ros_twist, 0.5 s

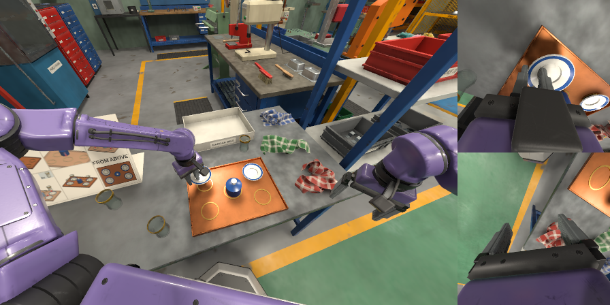R 361 -299 991, 0 0 -100, 45 89 0, 94. L 433 211 866, 0 0 -100, 76 -65 0, 25. Base. Head 10 48. Camera 128 13 1397, 66 11 -74, 17 -99 0

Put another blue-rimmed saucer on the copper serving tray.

right_twist: {linear: {x: 0.000, y: 0.000, z: 0.000}, angular: {x: 0.00, y: 0.00, z: 0.00}}
right_gripper: {position: 0.094}
left_twist: {linear: {x: -0.005, y: -0.010, z: -0.011}, angular: {x: 0.00, y: -0.01, z: -0.02}}
left_gripper: {position: 0.022}
cmd_vel: {linear: {x: 0.000, y: 0.000}, angular: {z: 0.000}}
head: {pan: 0.00, tilt: 0.00}
